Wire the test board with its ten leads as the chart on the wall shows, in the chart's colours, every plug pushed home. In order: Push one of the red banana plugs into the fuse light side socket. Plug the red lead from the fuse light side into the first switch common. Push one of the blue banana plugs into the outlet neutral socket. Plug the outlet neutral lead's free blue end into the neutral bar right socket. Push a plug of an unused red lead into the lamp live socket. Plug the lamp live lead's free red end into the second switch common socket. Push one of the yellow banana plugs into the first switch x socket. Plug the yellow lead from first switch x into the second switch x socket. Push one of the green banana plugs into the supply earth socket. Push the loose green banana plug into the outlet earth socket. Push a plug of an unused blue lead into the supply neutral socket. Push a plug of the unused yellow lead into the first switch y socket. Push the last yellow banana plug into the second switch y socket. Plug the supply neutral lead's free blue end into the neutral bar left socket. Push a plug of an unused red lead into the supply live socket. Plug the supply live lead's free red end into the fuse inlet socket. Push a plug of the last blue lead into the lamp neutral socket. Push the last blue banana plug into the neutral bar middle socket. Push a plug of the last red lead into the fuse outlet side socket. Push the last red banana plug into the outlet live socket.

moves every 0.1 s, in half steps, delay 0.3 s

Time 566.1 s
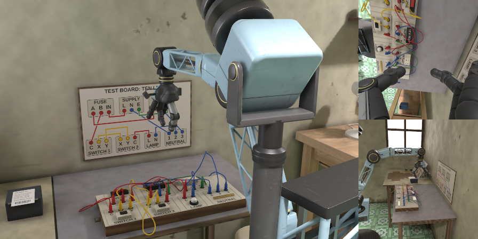C516 R490602591500600500456500590060t500458666i530625657m500540669r470625657e546544491

hold
hold
hold
hold
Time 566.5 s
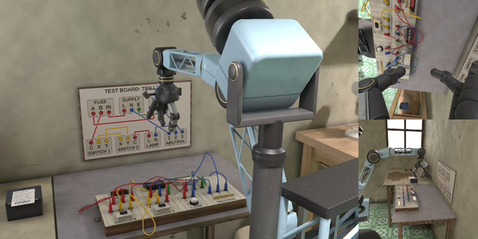C516 R490602591500600500456500590060t500458666i530625657m500540669r470625657e546544491

done
